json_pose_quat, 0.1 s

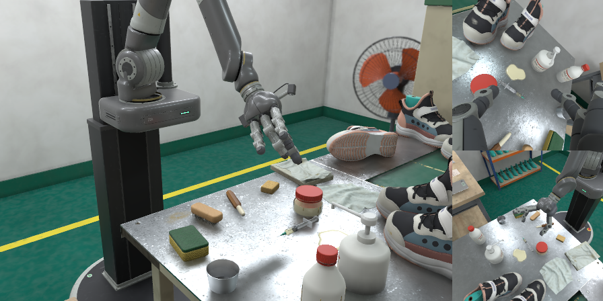R 600 109 974, 74 0 -67, 39 -81 44, 105, tips 0 -70 176, 30 124 157, 0 58 178, -30 124 157. Camera 1273 -623 1351, -73 58 -35, 62 78 1
{"arm": {"position": [0.600, 0.109, 0.974], "rotation": [0.126, 0.870, 0.282, 0.385], "gripper": 0.105, "thumb": [0.000, -0.070, 0.176], "index": [0.030, 0.124, 0.157], "middle": [0.000, 0.058, 0.178], "ring": [-0.030, 0.124, 0.157]}}

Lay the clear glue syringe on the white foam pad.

{"arm": {"position": [0.604, 0.109, 0.959], "rotation": [0.092, 0.863, 0.344, 0.358], "gripper": 0.088, "thumb": [0.000, -0.062, 0.176], "index": [0.030, 0.125, 0.157], "middle": [0.000, 0.046, 0.178], "ring": [-0.030, 0.125, 0.157]}}
